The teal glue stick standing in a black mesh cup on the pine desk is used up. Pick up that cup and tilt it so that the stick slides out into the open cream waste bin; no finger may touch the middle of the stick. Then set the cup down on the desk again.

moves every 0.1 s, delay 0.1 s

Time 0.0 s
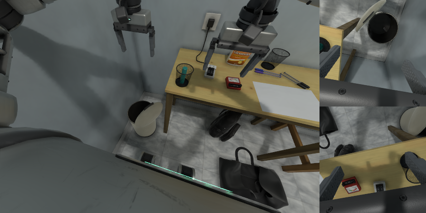C557 R553563327500600500404500529110e603517275 L478563355500600500404500529110e416517320

hold
L505503500502502499500
L513507500505505497500
L522512500508507495500
L529516500511509492500
L533518499512510491500
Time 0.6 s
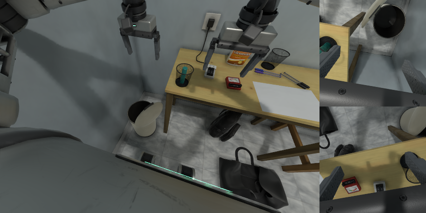C557 R553563327500600500404500529110e603517275 L486568355508599511408503538110e416520320

L533518499513510490500
L532519499514510490500
L531519499514509490500
L530518498513508489500e501511501
L529518497513507489500
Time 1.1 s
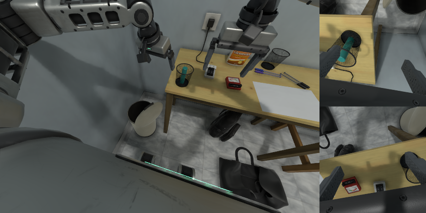C557 R553562327500600500404500529110e603517275 L504578355529590531417508555110e417526321

L526517496514506489500
L525517496515505488500
L523516495515503488500
L521516495515502489500
L518514495516501489500
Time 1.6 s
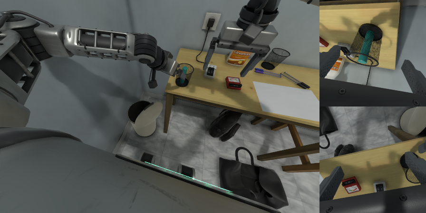C557 R553562327500600500404500529110e603517275 L517587352549571551423508564110e419538322

L515512495516499489500
L512511494516497489500
L509509494517495490500
L506507494516493491500e510532492
L503506495516492492500e512529492
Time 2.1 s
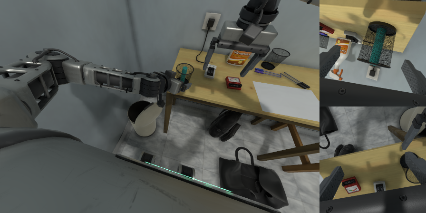C557 R553562327500600500404500529110e603517275 L523593349556543571420504560110e422556318

L500505495515491493500
L498503495514490493500
L498501495512491495500
L497500496509493497500
L498500498506495498500
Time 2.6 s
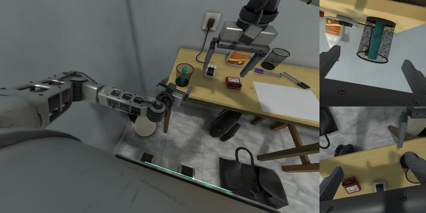C557 R553562327500600500404500529110e603517275 L522595346547520586412500548110e427568314

hold
hold
L500501502
L505505508500499500500
L511509517501497499500
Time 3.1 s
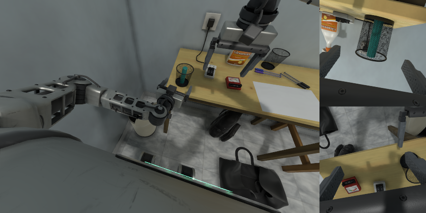C557 R553562327500600500404500529110e603517275 L523595347544516588410500545110e430570313

L516511528e520500504
L518509536500499500500e520495507
L517507538e519495507
L515506533e517497505
L511504524e514497503
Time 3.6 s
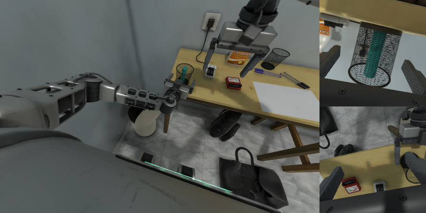C557 R553563327500600500404500529110e603517275 L531600363542515590409500542110e438570315

L508502516500500500500
L504501509
hold
hold
L499500499500500500462
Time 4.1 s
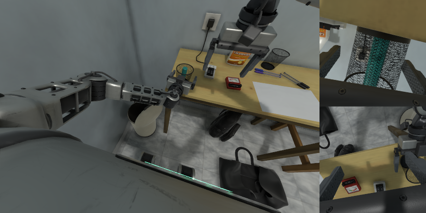C557 R553563327500600500404500529110e603517275 L534601369542515590409500542110e443569316

hold
hold
hold
hold
hold
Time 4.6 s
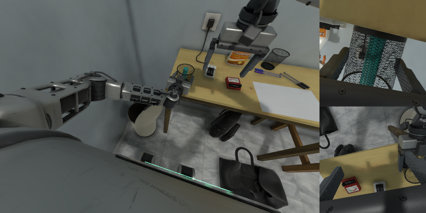C557 R553563327500600500404500529110e603517275 L534601369542515590409500542081e443569316

L500493500
L500486500
L500480501
L501481500
L500488500
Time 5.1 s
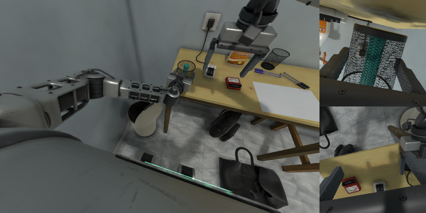C557 R553563327500600500404500529110e603517275 L534595369542516590409500542081e441568317

L500495500
hold
hold
L485500502500496502500e493497502
L468501505499492504500e484495501
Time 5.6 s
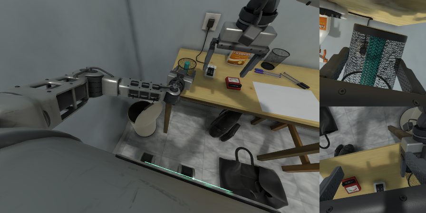C557 R553563327500600500404500529110e603517275 L533593369541515590409500542081e441567317

L454501509498488506500e477494500
L447502512498486508500e475493499
L445506515498486511500e476493498
L445511517497487513500e479493498
L447517518496488514500e482495497
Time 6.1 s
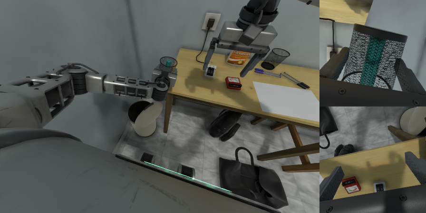C557 R553563327500600500404500529110e603517275 L507595375517523596403486520081e429563317

L449522518495489515500e485496497
L452528517493491516500e489497497
L455532516493493516500e492498498
L458536515492495516500
L461538513491497516500
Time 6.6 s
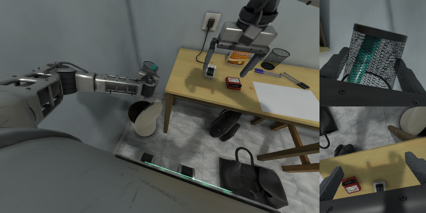C557 R553563327500600500404500529110e603517275 L478611385490536593410457507081e421561315

L462540511491498516500
L464542508490500515500
L466545505489503515500e501504498
L468545502490504514500e502505498
L469545499490506513500e502508497
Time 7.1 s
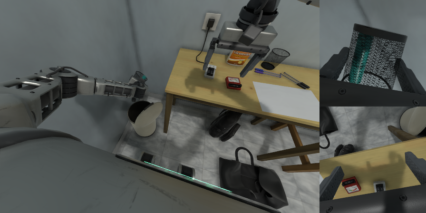C557 R553563327500600500404500529110e603517275 L459635389479548585426435519081e421564314

L469546495490507513500e501510495
L469545492490508512500e501510494
L472542489490509511500
L477534489492508509500
L484524490495506506500
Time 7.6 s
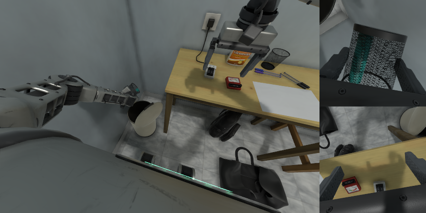C557 R553563327500600500404500529110e603517275 L444656386480558579444427539081e421568311

L492512494497503503500
L497504498
L499500501500500500500
hold
L500499500
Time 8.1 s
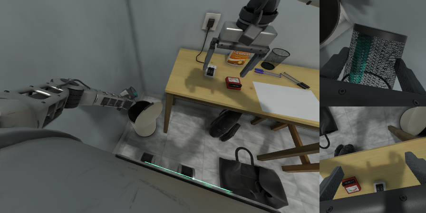C557 R553563327500600500404500529110e603517275 L441661384481560578449426544081e421571310

L500499500500501501500
L500499500498506508500
L500500500496511515500
L501500500495517522500
L500500500494520527500
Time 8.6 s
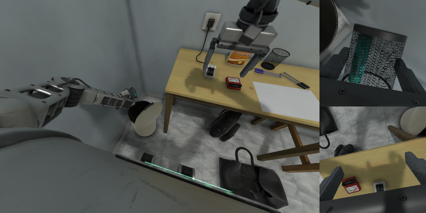C557 R553563327500600500404500529110e603517275 L441661384481560578473421554081e422569311

L500499500494520527500e508493508
L500500500494518523500
L500500500495514519500
L500500500496512516500e500500501
L501499500497511514500
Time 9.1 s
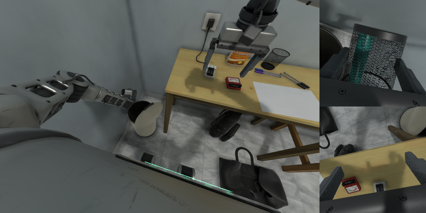C557 R553563327500600500404500529110e603517275 L441661384481560578524426563081e425567314

L500500499497510513500
L500500500497510513500e501500500
L500500500497510513500
L500500500497510513500e499501499
L501500500497510513500
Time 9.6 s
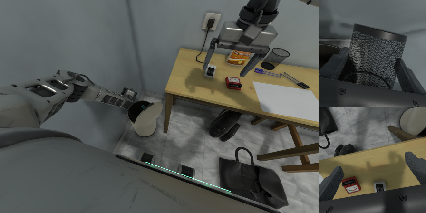C557 R553562327500600500404500529110e603517275 L441661384481560578550437560081e425567314

L499500500497509512500e498502498
L500499500498508511500
L499500500499505506500
L501500500
L500500500500500500500
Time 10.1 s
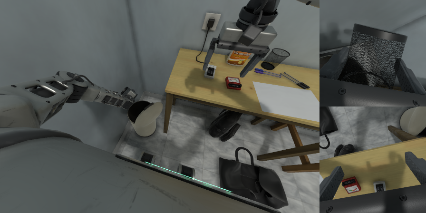C557 R553563327500600500404500529110e603517275 L441661384481559578568450554081e425567313

hold
L500500500500498498500
L500500500503489486500
L500500500506479473500
L500499500508475467500
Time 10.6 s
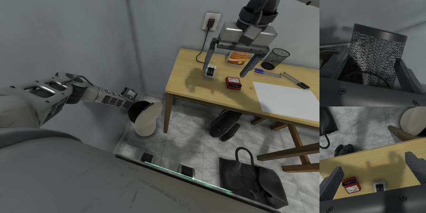C557 R553563327500600500404500529110e603517275 L441661384481560578546436561081e423569312

L499499500509475466500
L500500500509475466500
L500500500508474466500
L499500500508474466500e496506494
L501498500508476468500
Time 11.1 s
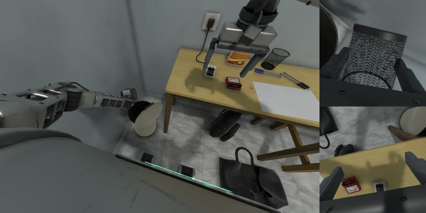C557 R553563327500600500404500529110e603517275 L441661384481559578468421552081e420573307

L510486505507482477500
L519473510507488487500
L526463512508491490500
L528459510509492490500
L528456507510492489500
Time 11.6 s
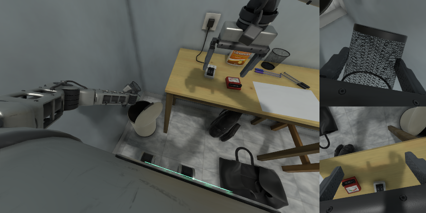C557 R553563327500600500404500529110e603517275 L450649388479555581437429532081e419572307

L529455505510493488500e501492506
L530456501510495487500e500492506
L531457498510496487500e500494504
L532459495510497486500e501497503
L534459493510499485500
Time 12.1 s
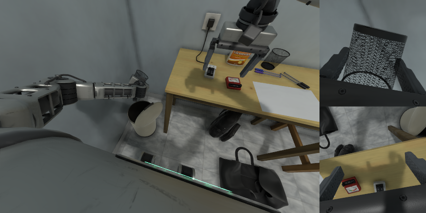C557 R553563327500600500404500529110e603517275 L468623388483543589417445510081e419568310

L536461490509501485500
L537462488508502485500
L539465486508504485500
L541469485508506485500e509501503
L545472484507508485500e512502504
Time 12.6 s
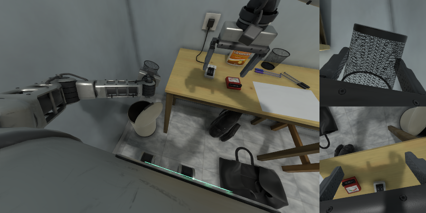C557 R553563327500600500404500529110e603517275 L486605382496533594406466508081e420568311

L547476484505509486500e514504503
L549481484504511486500e516506502
L551486484504512487500e518507501
L553493484503513489500e521508501
L553499486503514490500e523507501
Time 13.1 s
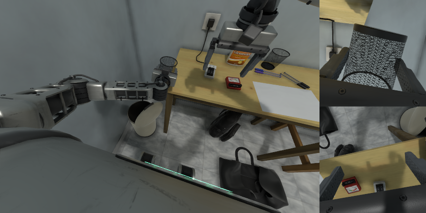C557 R553563327500600500404500529110e603517275 L516594373524521595404492527081e431572312

L549506490502513492500e523508499
L541512493501511494500e522508498
L526517495501507497500e516507497
L511518498500504499500
L503511500
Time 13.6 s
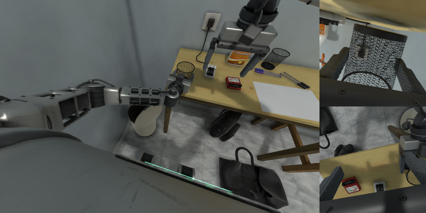C557 R553562327500600500404500529110e603517275 L534600369542515590409500542081e441576311

L500504500
hold
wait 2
L500500500500499500529
hold
L500500500500500500500
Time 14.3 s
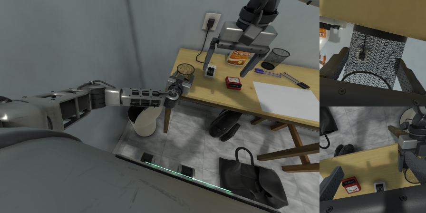C557 R553563327500600500404500529110e603517275 L534601369541516590409500542096e441576311

hold
L499500498
L495498488
L489496476
L484493466e480504494
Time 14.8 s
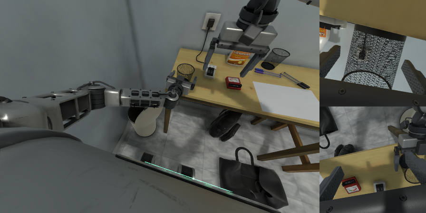C557 R553563327500600500404500529110e603517275 L533601367542516590409500542110e440576310

L480490459e478503493
L480486457e479503492
L481483459e482503492
L485482468e487501494
L490483478e492500497
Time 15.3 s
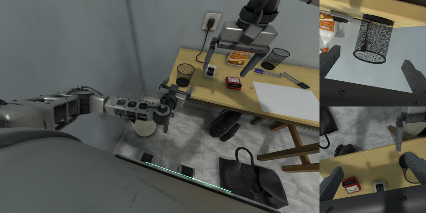C557 R553562327500600500404500529110e603517275 L523594346542516589409500542110e429578307

L495489489
hold
hold
hold
hold
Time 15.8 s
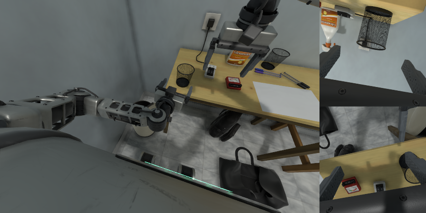C557 R553563327500600500404500529110e603517275 L520590340542516590409500542110e427578306

hold
hold
hold
hold
hold
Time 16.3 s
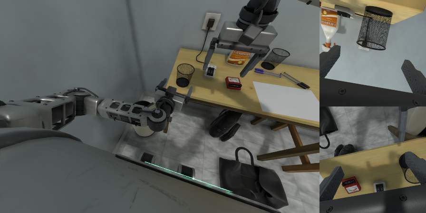C557 R553562327500600500404500529110e603517275 L520590340542516590409500542110e427578306

done
